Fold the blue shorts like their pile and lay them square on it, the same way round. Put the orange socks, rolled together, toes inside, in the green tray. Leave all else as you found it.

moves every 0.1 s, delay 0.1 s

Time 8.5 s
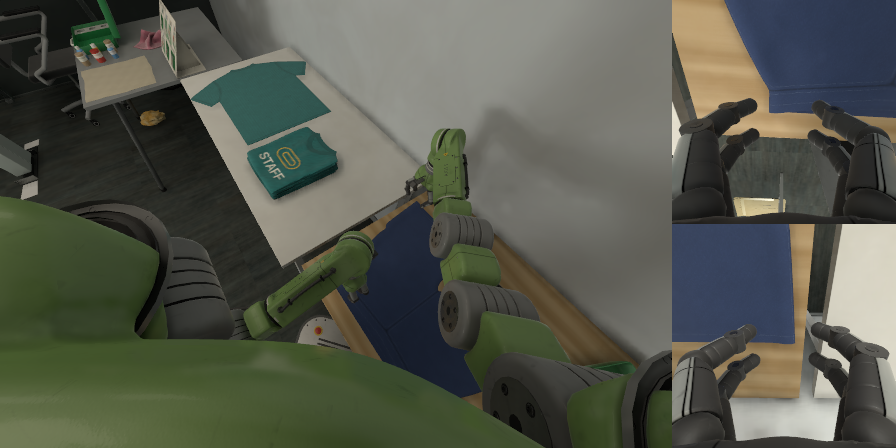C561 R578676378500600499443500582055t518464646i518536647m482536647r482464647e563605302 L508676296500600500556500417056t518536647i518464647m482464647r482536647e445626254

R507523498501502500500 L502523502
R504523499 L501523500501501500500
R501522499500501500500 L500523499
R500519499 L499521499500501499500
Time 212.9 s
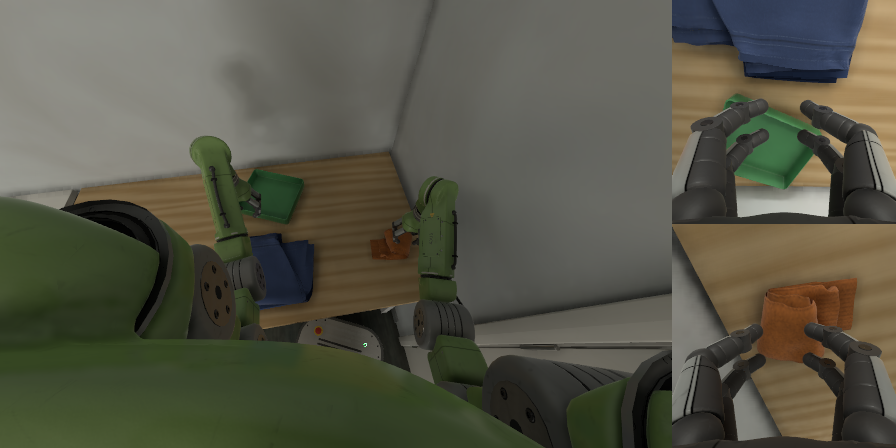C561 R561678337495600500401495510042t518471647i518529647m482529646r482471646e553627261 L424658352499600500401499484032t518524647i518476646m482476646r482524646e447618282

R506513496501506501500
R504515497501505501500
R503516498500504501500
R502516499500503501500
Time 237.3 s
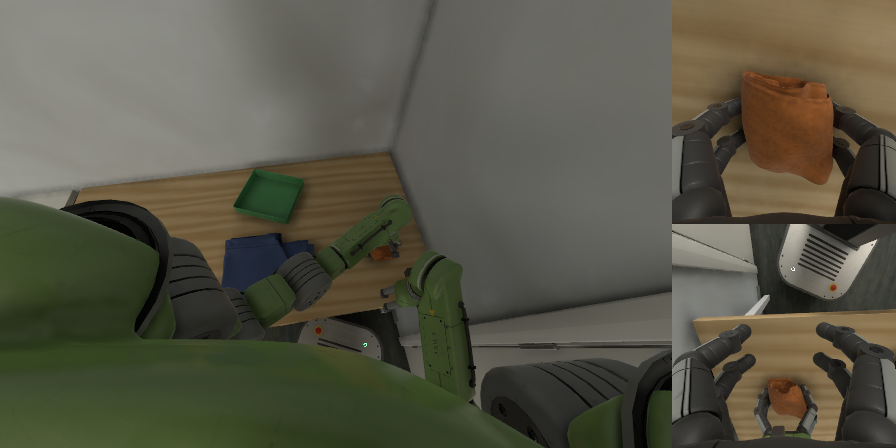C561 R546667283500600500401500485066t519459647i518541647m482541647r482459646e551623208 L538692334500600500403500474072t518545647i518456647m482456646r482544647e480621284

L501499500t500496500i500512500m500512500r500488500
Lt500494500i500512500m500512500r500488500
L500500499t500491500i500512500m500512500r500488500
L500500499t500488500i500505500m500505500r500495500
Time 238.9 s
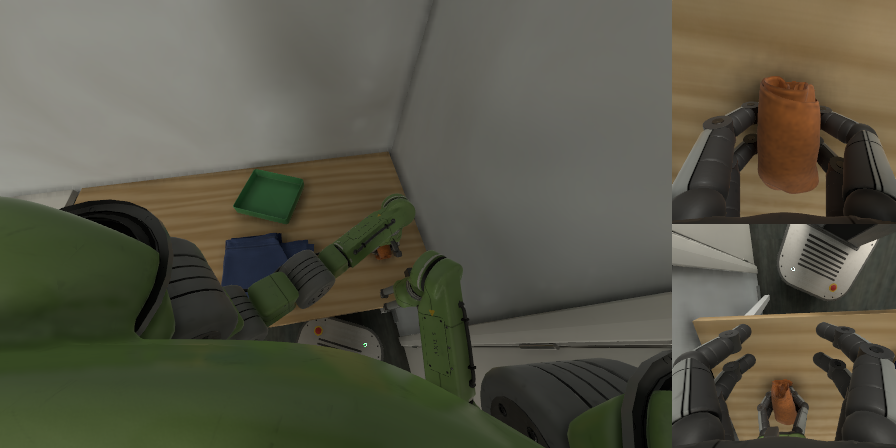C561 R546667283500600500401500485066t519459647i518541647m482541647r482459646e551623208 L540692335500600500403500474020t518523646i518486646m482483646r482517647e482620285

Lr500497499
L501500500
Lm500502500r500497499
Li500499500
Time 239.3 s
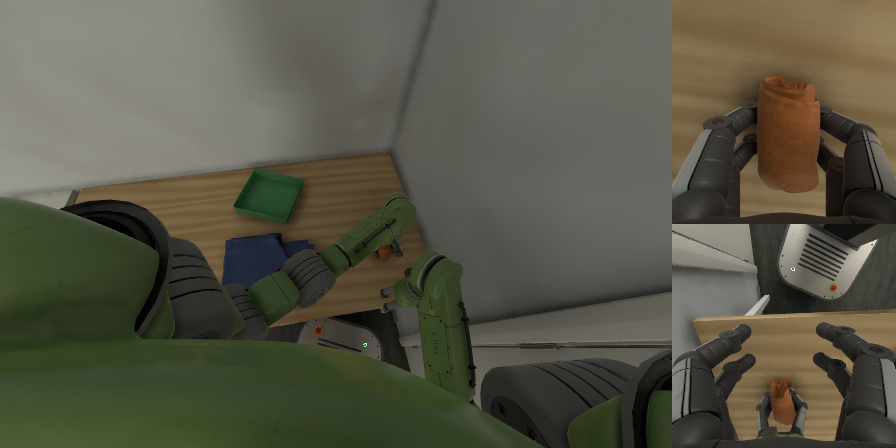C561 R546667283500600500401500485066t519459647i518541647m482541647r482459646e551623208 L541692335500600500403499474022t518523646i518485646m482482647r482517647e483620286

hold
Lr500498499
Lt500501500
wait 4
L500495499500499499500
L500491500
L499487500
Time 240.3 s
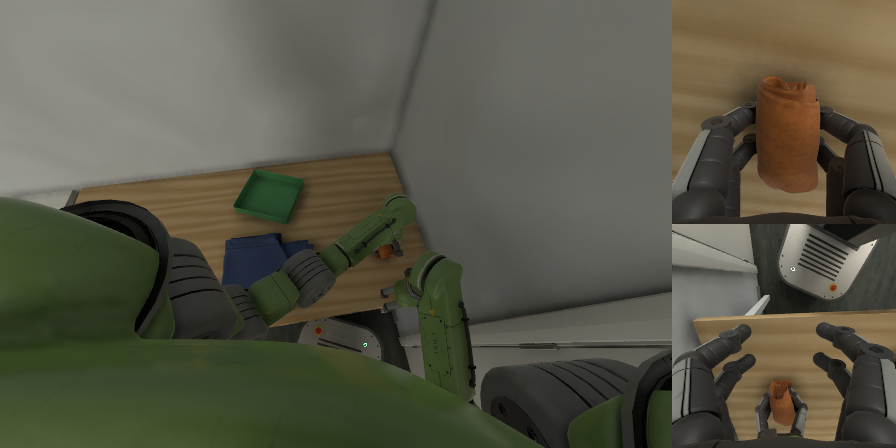C561 R546667283500600500401500485066t519459647i518541647m482541647r482459646e551623208 L541691335500600500404500473024t518524646i518484646m482482647r482518646e482620285

L498485500
L497484500
L497483501
L496482502
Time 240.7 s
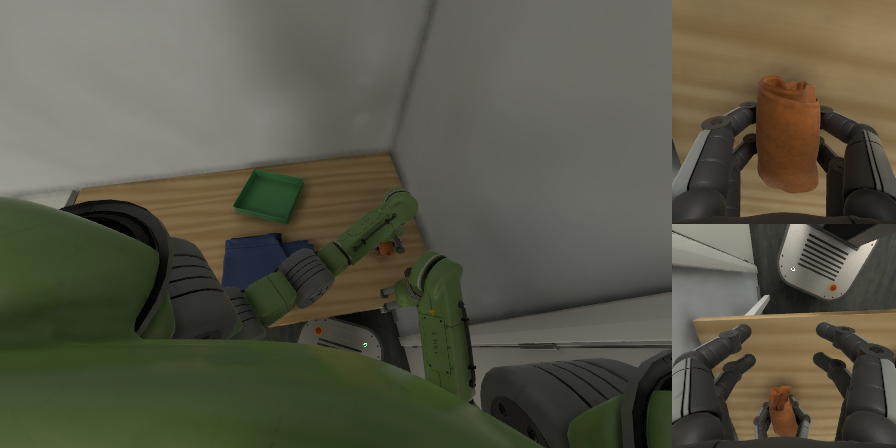C561 R546667283500600500401500485066t519459647i518541647m482541647r482459646e551623208 L540684335501600500404501473024t518524646i518484646m482482647r482518646e482618285

L495482503
L494484504
L494486504
L494488504
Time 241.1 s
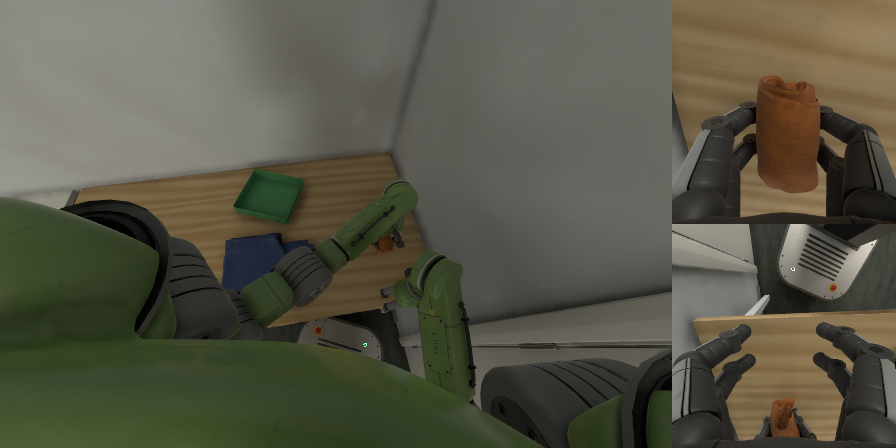C561 R546667283500600500401500485066t519459647i518541647m482541647r482459646e551623208 L538678337501600500404501473024t518524646i518484646m482482647r482518646e481616285

L495490503
L497494502
hold
L499499499501500500500
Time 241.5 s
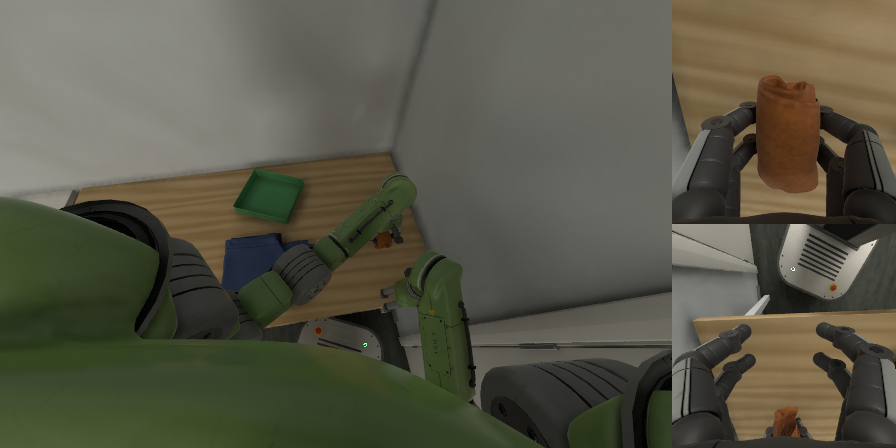C561 R546667283500600500401500485066t519459647i518541647m482541647r482459646e551623208 L537675338501600500404500473024t518524646i518484646m482482647r482518646e480615286

hold
hold
L493497503
L486495507500502500500
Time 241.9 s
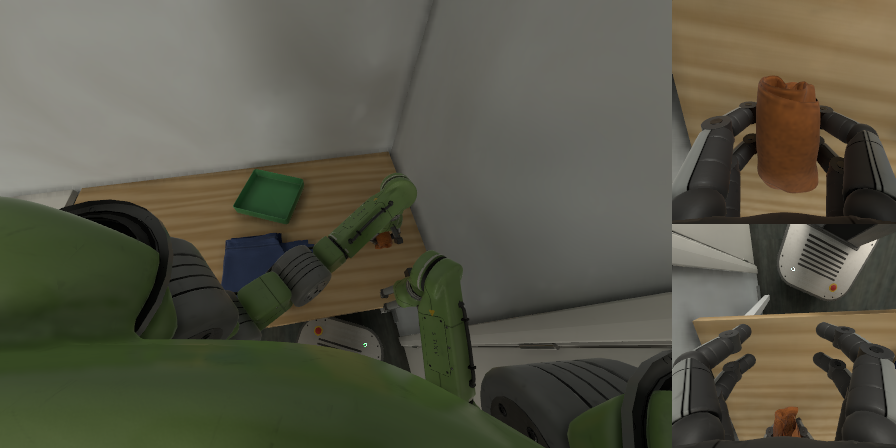C561 R546667283500600500401500485066t519459647i518541647m482541647r482459646e551623208 L536675339500600500404501473024t518524646i518484646m482482647r482518646e480615286

L480493509500503500500
L477491511500503500500
L474490513500504500500
L471490514500504500500
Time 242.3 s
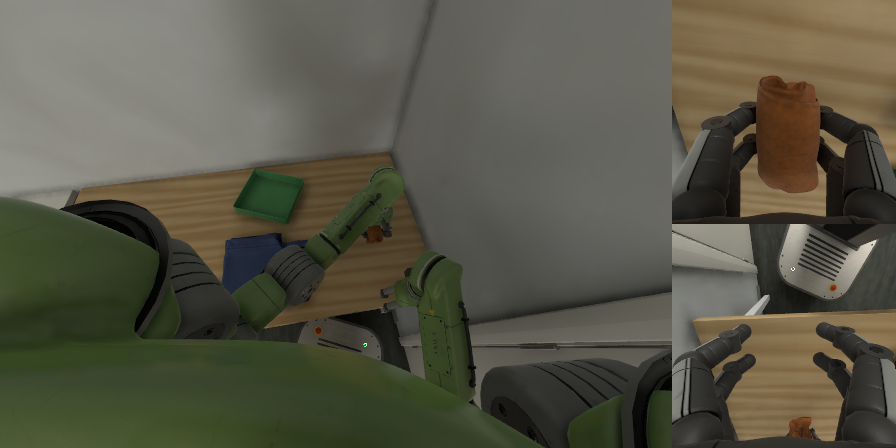C561 R546667283500600500401500485066t519459647i518541647m482541647r482459646e551623208 L527671344501600500402501478024t518524646i518484646m482482647r482518646e476615286

L467491516500504501500
L465491517500505501500
L463493518500505501500
L461494518500505501500
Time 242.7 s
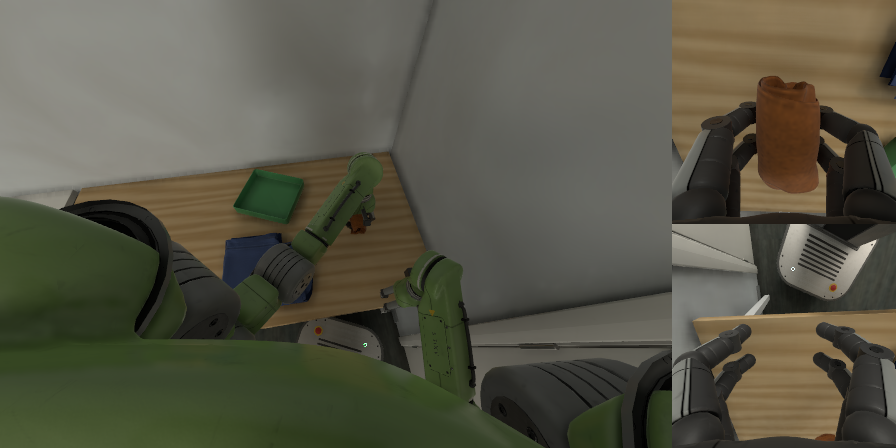C561 R546667283500600500401500485066t519459647i518541647m482541647r482459646e551623208 L512668351500600500401500485024t518524646i518484646m482482647r482518646e471614287

L460496519500505500500
L459499520500506500500
L458500521500506501500e489506508
L456499521500506501500
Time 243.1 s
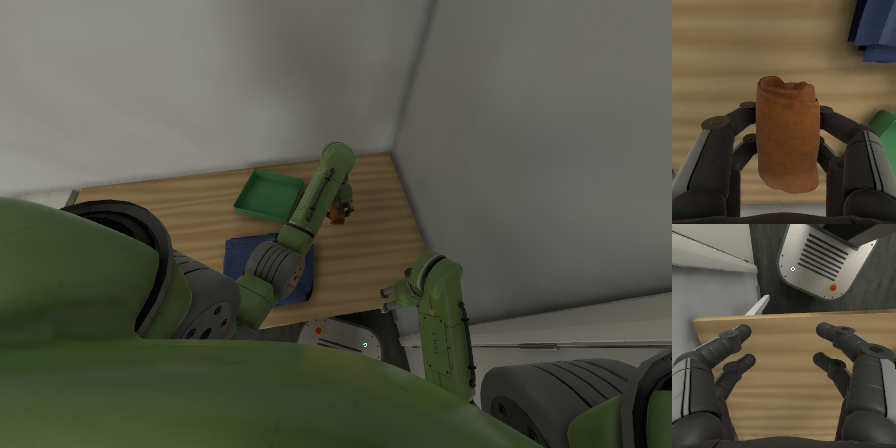C561 R546667283500600500401500485066t519459647i518541647m482541647r482459646e551623208 L495667360501600499400500493024t518524646i518484646m482482647r482518646e466615290

L454499522501506501500
L453499523501506501500
L453499523501507500500r500498500
L453499522500507500500
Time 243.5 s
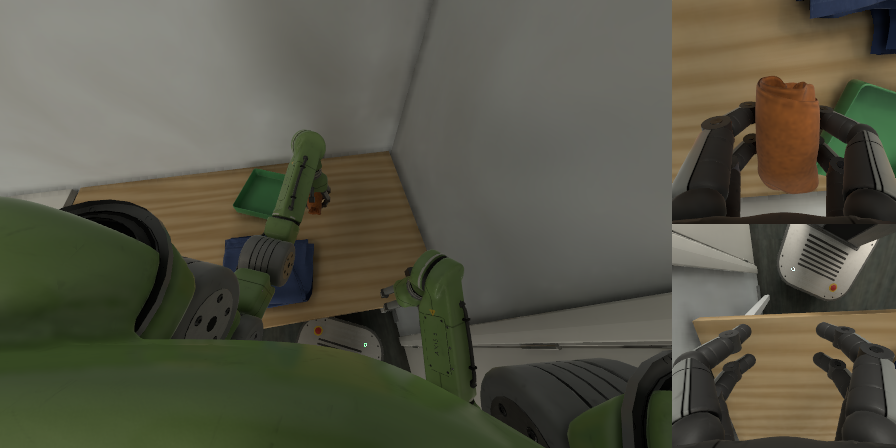C561 R546666283500600500401500485066t519459647i518541647m482541647r482459646e551623208 L475666370501600500400501503024t518524646i518484646m482483647r482518647e460615295

L454499521500506501500
R500500499 L456499520501506501500
L459499519501506501500
L462500517501506501500
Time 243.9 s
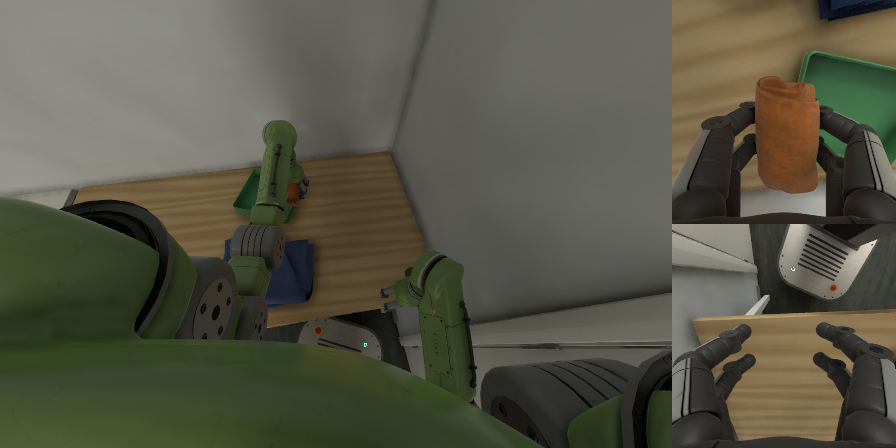C561 R546666283500600500401500485066t519459647i518541647m482541647r482459646e552623208 L456666379500600499401500512024t518524646i518484646m482483647r482518647e455614303

L463501516501506500500
L464503516501505500500
L464507516500504501500
L466510514500504501500
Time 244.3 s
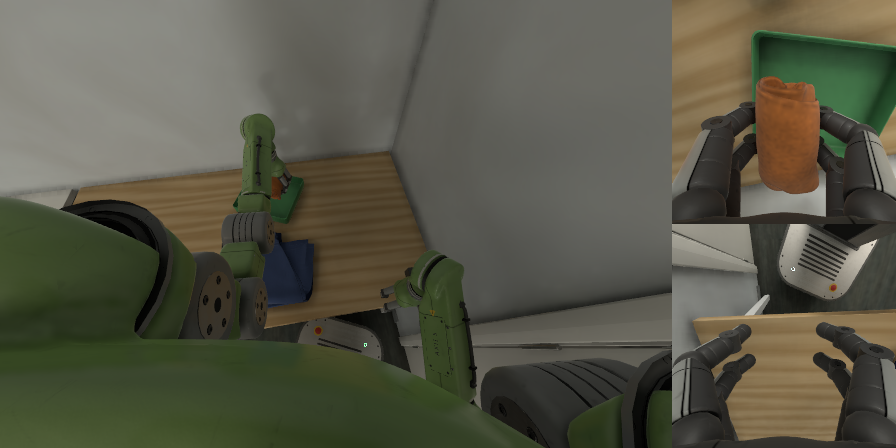C561 R546666283500600500401500485066t519459647i518541647m482541647r482459646e552623208 L440668386500600499402501520024t518524646i518484646m482483647r482518647e448612310

L471512512501504501500
L478513509501504500500
L487514505501503500500
L493515502501502501500
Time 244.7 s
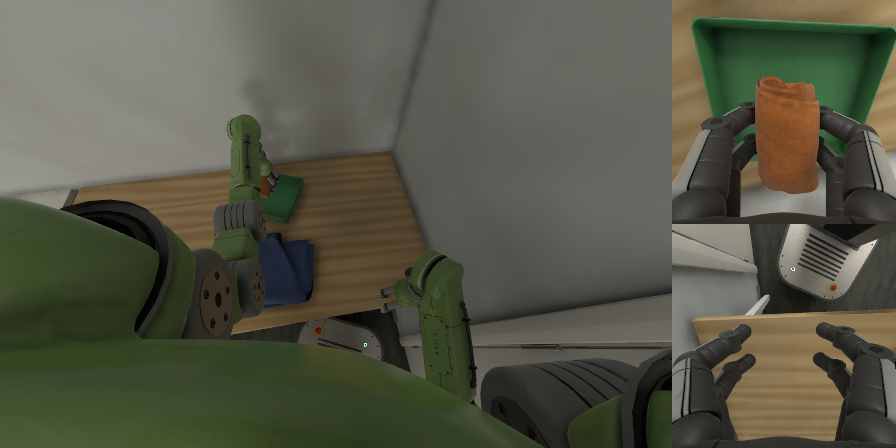C561 R546666283500600500401500485066t519459647i518541647m482541647r482459646e552623208 L430674390501600499403501525024t518524646i518484646m482483647r482518647e444612315

L497517500
L499517500
L500516500
L501515499
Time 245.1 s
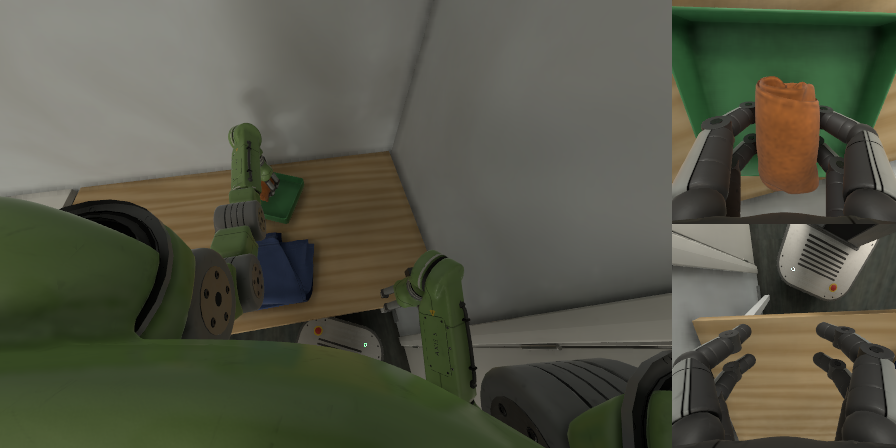C561 R546666283500600500401500485066t519459647i518541647m482541647r482459646e552623208 L429682391500600499403500526024t518524646i518484646m482483647r482518647e444614316

L503513498500500499500
L505510498500500498500
L506508498500500498500
L505507498500500498500
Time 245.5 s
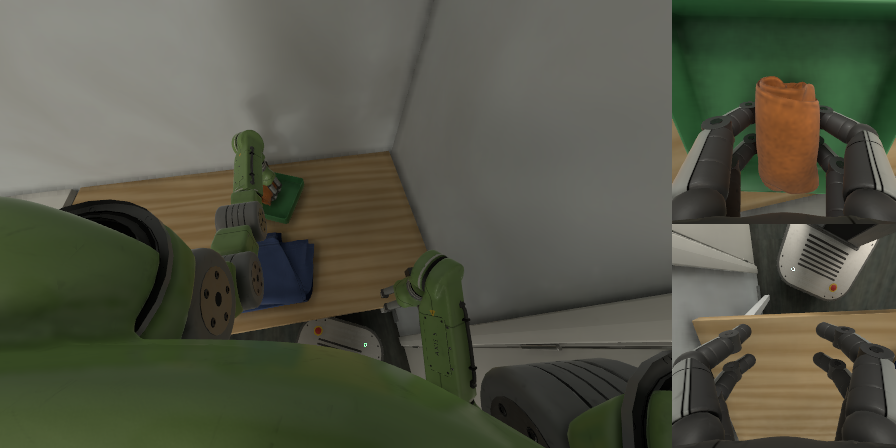C561 R546666283500600500401500485066t519459647i518541647m482541647r482459646e552623208 L431687391502600499403502526024t518524646i518484646m482483647r482518647e444615316

L502505498499500496500
L500503499499500494500
L498502500499500493500
L496502500498500493500
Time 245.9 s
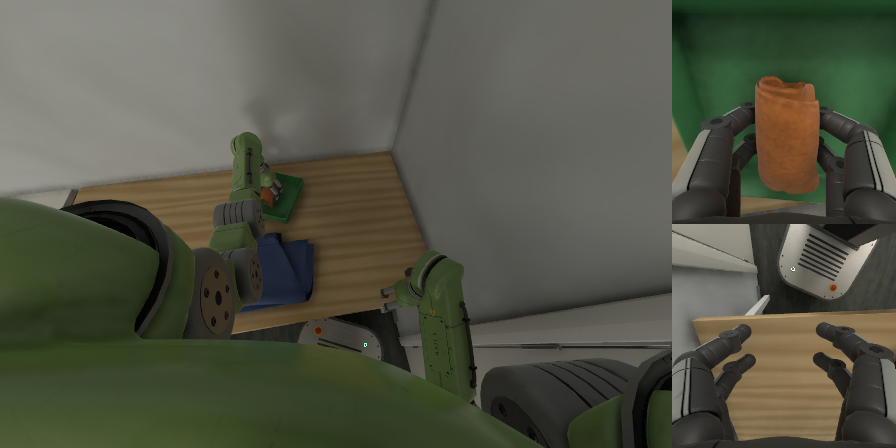C561 R546666283500600500401500485066t519459647i518541647m482541647r482459646e552623208 L431689391510599497404510526024t518524646i518484646m482483647r482518647e441614318

L496500500499500494500
L497499500499500496500
L498499499
L500498499500500499500
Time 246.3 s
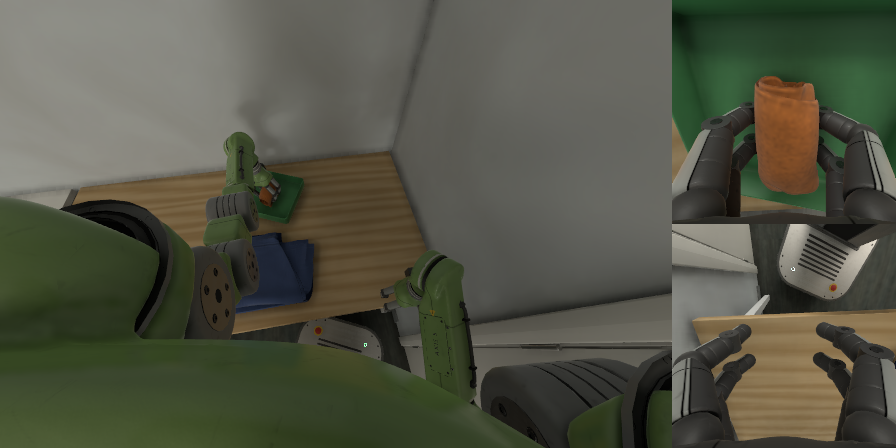C561 R546666283500600500401500485066t519459647i518541647m482541647r482459646e552623208 L430690391516599495405517526024t518524646i518484646m482483647r482518647e439611320

hold
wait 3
L501499499
L502499499
hold
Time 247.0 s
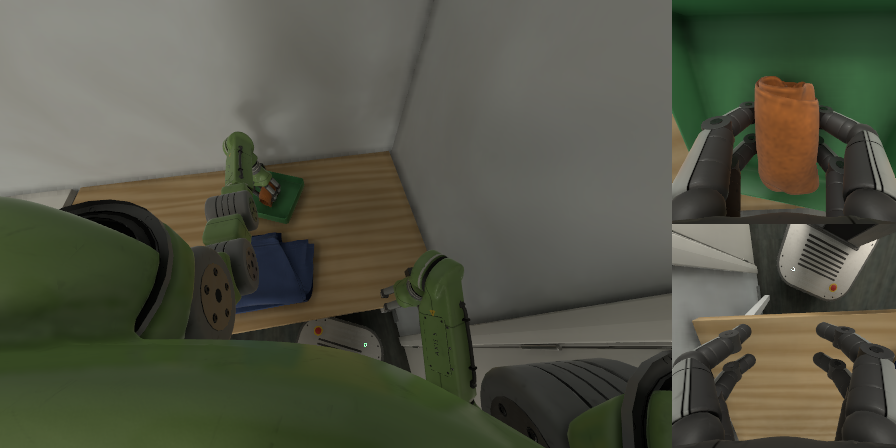C561 R546666283500600500401500485066t519459647i518541647m482541647r482459646e552623208 L430689391516599496405517526024t518524646i518484646m482483647r482518647e439611320

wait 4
L500499499500500501500t500503501i500496502m500497501r500503501
L499499499t500517502i500479503m500480502r500519502
L499499499500500501500t500529501i500463501m500464501r500535501
L499499499501500502500t500529499i500463499m500464499r500536499
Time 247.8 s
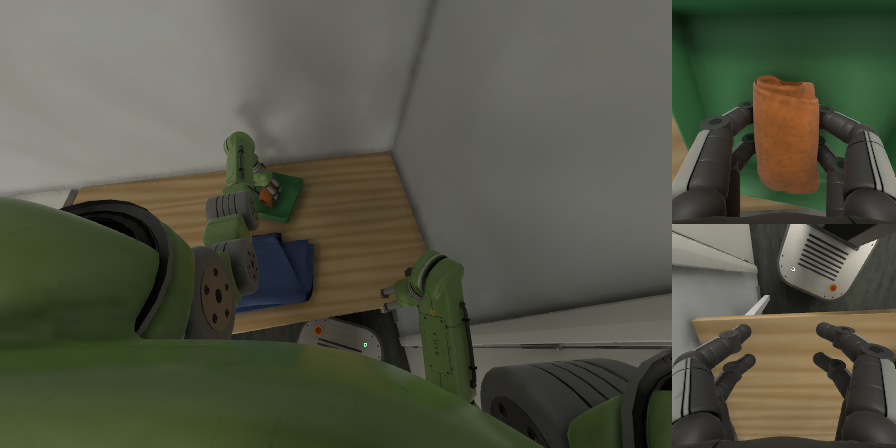C561 R546666283500600500401500485066t519459647i518541647m482541647r482459646e552623208 L430690391516599495405516526045t518534648i518473649m482472649r482528649e439611320

Lt500519498r500527497
L500500498500500501500r500519497
L499500499500500501500t500502500i500496499r500512497
L499499500500500502500i500499499
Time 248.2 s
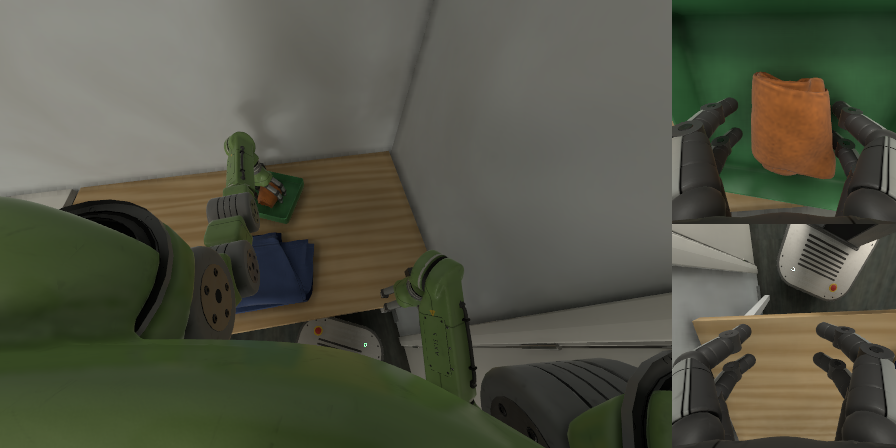C561 R546666283500600500401500485066t519459647i518541647m482541647r482459646e552623208 L430689391513599496404514526100t518558647i518442647m482443647r482560647e439612320

Lr500498500
L499498499501500501500r500495501
L499499499501500502500
L499499499
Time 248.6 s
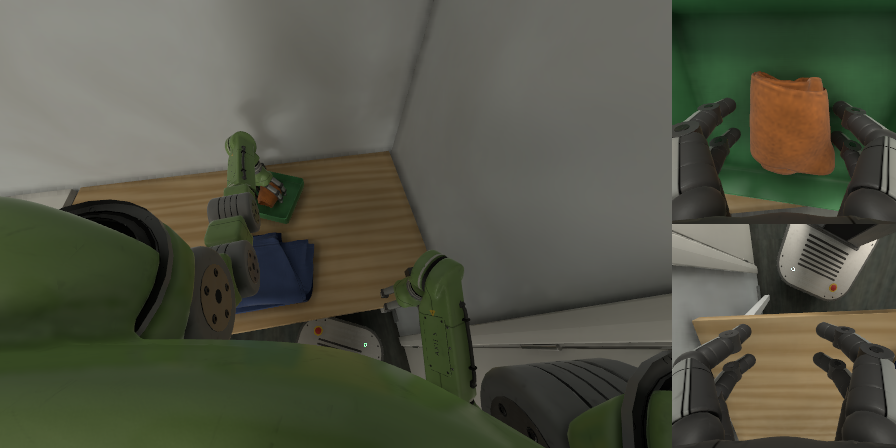C561 R546666283500600500401500485066t519459647i518541647m482541647r482459646e552623208 L429689391511599497404512526100t518558647i518442647m482442647r482560646e440613319

L500499499500500501500
L499499499501500501500
L499499499501500502500r500499500
hold
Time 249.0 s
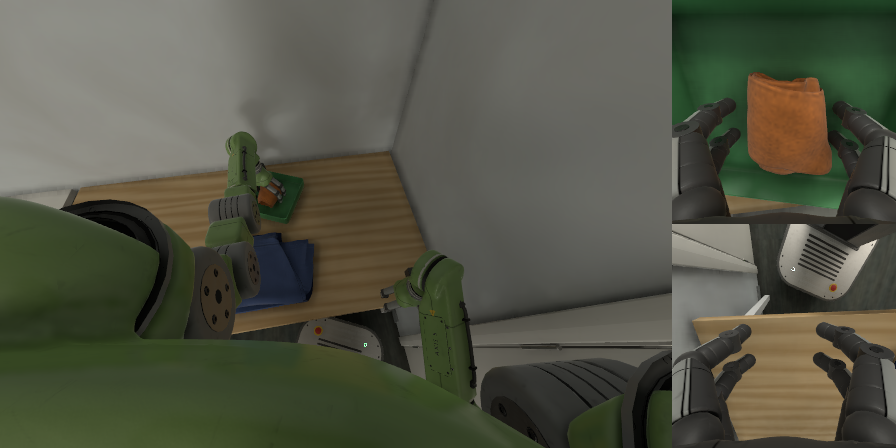C561 R546666283500600500401500485066t519459647i518541647m482541647r482459646e552623208 L428689391509600498404510526100t518558647i518442647m482442647r482559646e440613319

L500498500500500502500
hold
L500499500501500501500
L499499499501500501500
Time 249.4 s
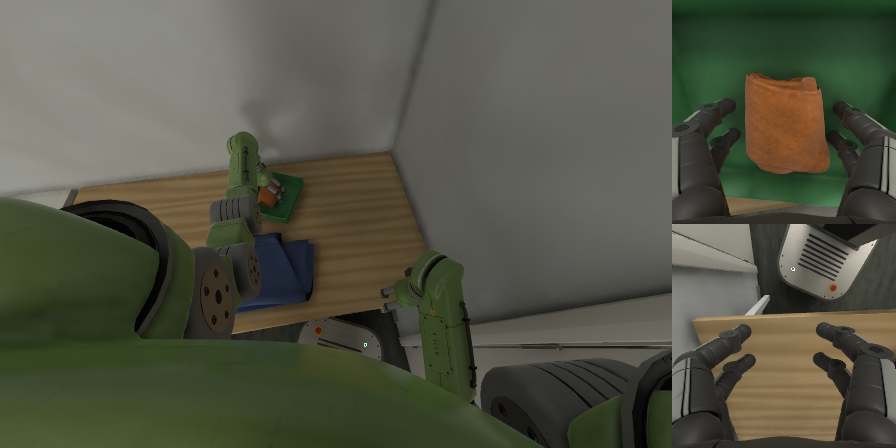C561 R546666283500600500401500485066t519459647i518541647m482541647r482459646e552623208 L428689391507600498404507526100t518558647i518442647m482442647r482558646e441613319

L499499499501500502500
hold
L500499499500500502500
hold
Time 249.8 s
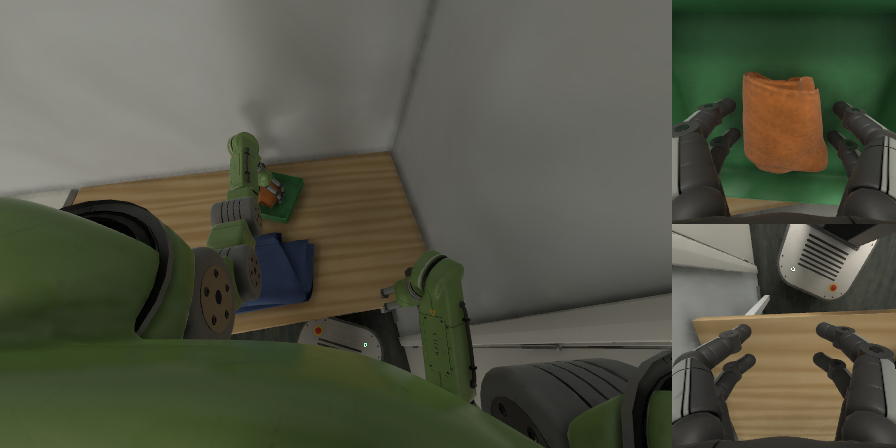C561 R546666283500600500401500485066t519459647i518541647m482541647r482459646e552623208 L428689392505600499404505526100t518558647i518442647m482442647r482558646e441614318

L499499499500500501500
L499499499501500501500
L499499499501500502500
L500499499
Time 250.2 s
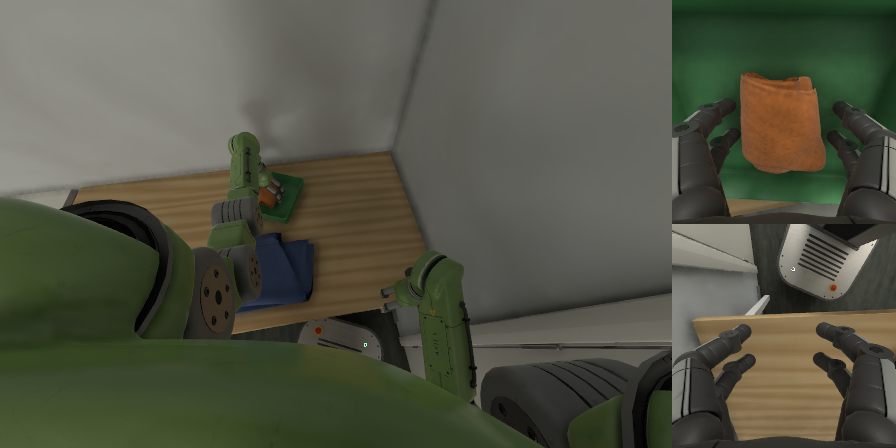C561 R546666283500600500401500485066t519459647i518541647m482541647r482459646e552623208 L427689392503600499403503526100t518558647i518442647m482442647r482558646e442614317

hold
hold
hold
L502493498500500501500
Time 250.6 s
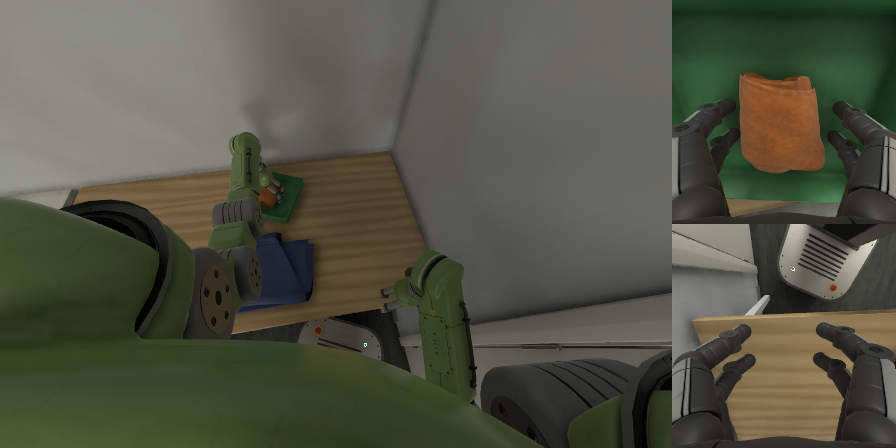C561 R546666283500600500401500485066t519459647i518541647m482541647r482459646e552623208 L427689392502600499403502526100t518558647i518442647m482442647r482558646e442614318

L505487497501501502500
L506482497
L505480496500500501500
L504476497e502498498
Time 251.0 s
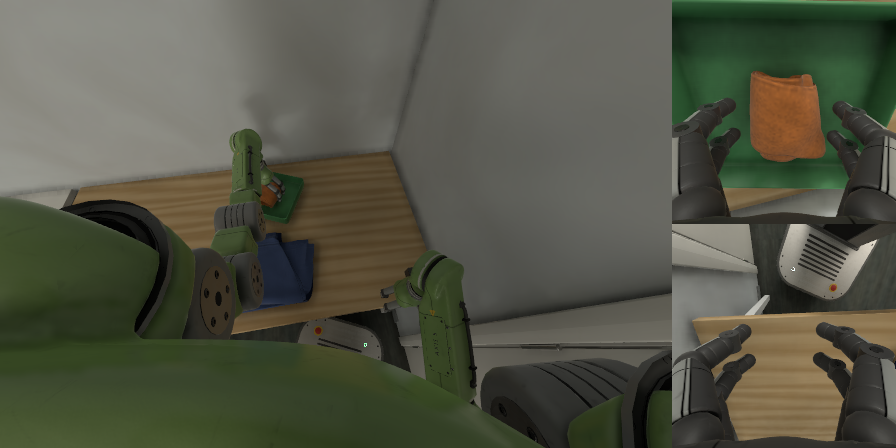C561 R546666283500600500401500485066t519459647i518541647m482541647r482459646e552623208 L429682391500600500404500527100t518558647i518442647m482442647r482558646e443614315

L503474497e502498498
L503474496
L504476493
L505479486
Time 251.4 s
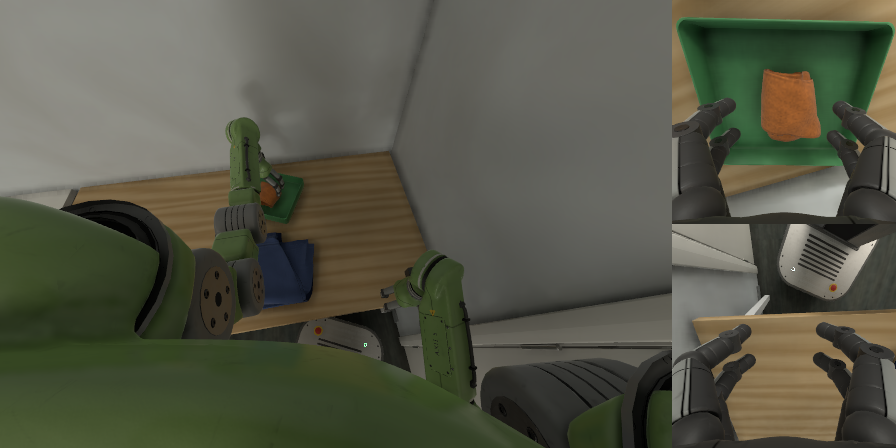C561 R546666283500600500401500485066t519459647i518541647m482541647r482459646e552623208 L430672389500600500404500527100t518558647i518442647m482442647r482558646e444613313

L506480480
L508484476
L509488474
L509493474
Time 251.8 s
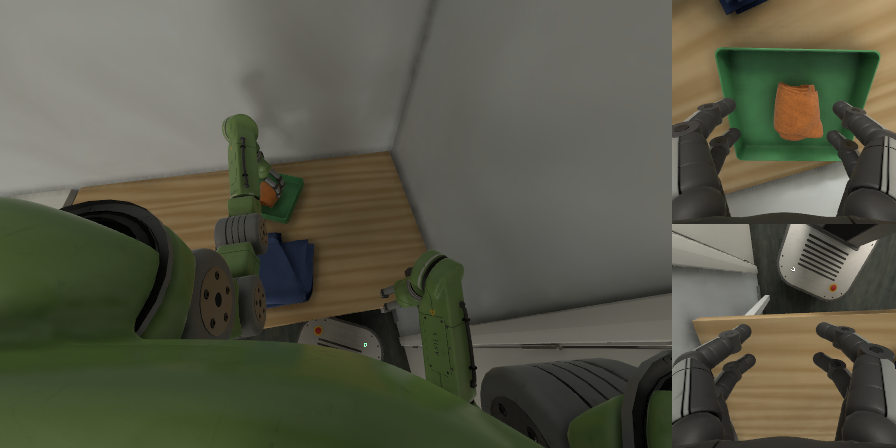C561 R546666283500600500401500485066t519459647i518541647m482541647r482459646e552623208 L433665380499600501404499527100t518558647i518442647m482442647r482558646e446615305

L510496476
L512497476500499500500
L513498476
L512498477
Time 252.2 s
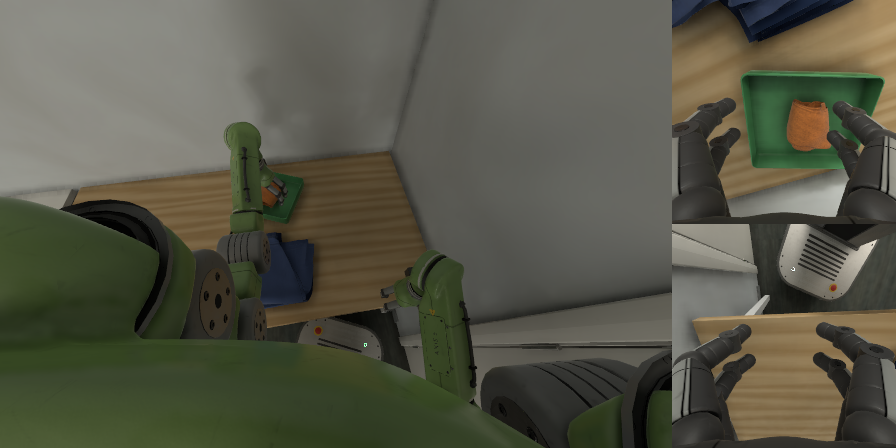C561 R546666283500600500401500485066t519459647i518541647m482541647r482459646e552623208 L438664370499600501403499526100t518558647i518442647m482442647r482558646e449617295

L511498480499499499500
L510499483
L508500486
L505500492
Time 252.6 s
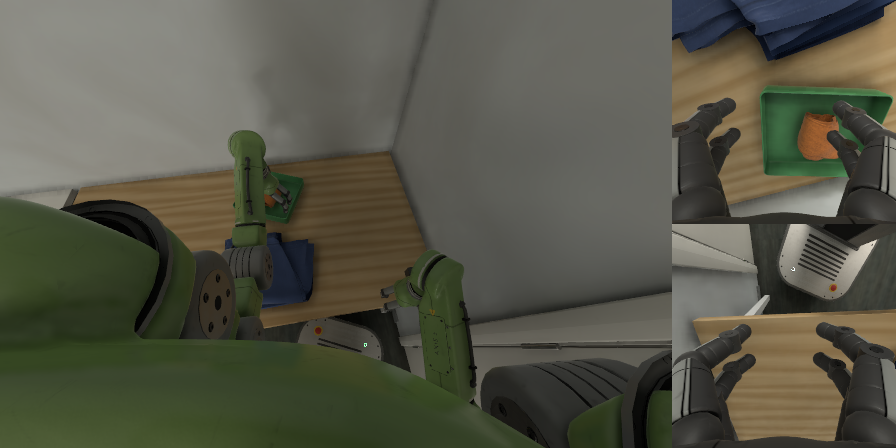C561 R546666283500600500401500485066t519459647i518541647m482541647r482459646e552623208 L442663363500600501403500525100t518558647i518442647m482442647r482558646e451618288

hold
hold
hold
hold
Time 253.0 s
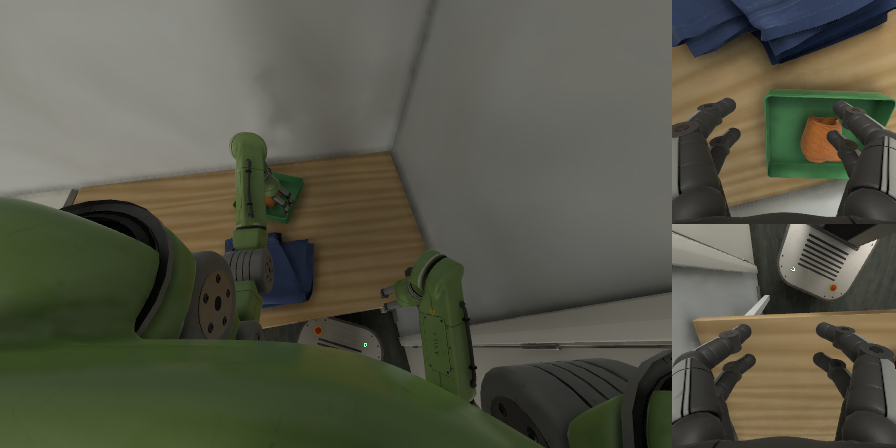C561 R546666283500600500401500485066t519459647i518541647m482541647r482459646e552623208 L443664363500600500403500525100t518558647i518442647m482442647r482558646e451618288

hold
Re500499500 Le500505501
hold
L501499498
L506498493
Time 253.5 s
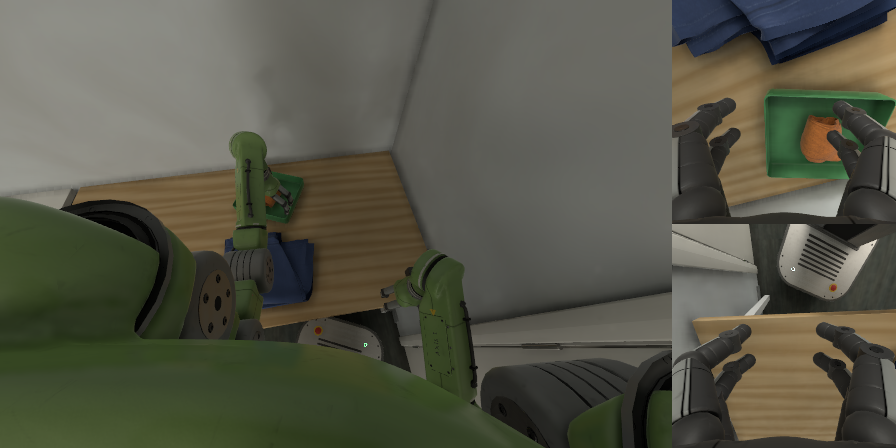C561 R546665283500600500401500485066t519459647i518541647m482541647r482459646e552622208 L443663363500600500403500525100t518558647i518442647m482442647r482558646e451618288

L511498488
L515498484500499500500
L518497481
L520497478500499500500
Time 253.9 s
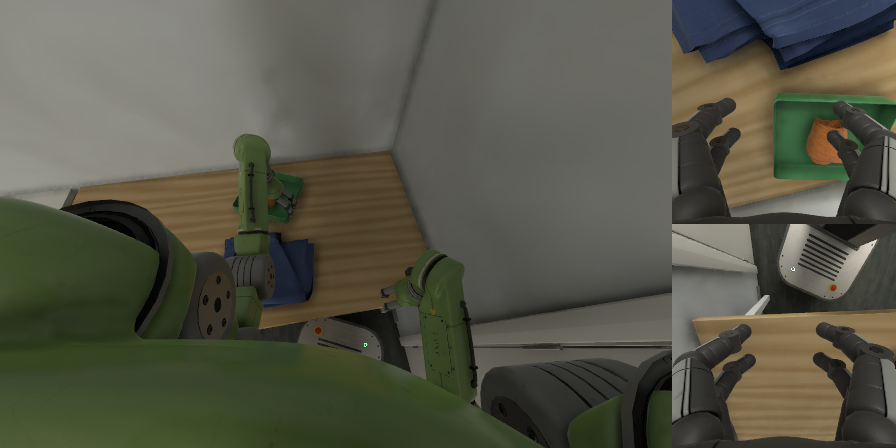C561 R546666283500600500401500485066t519459647i518541647m482541647r482459646e552622208 L448662358500600500403500524100t518558647i518442647m482442647r482558646e453618282

L522497477
L524498475499499500500
L526498473499498500500
L527498472
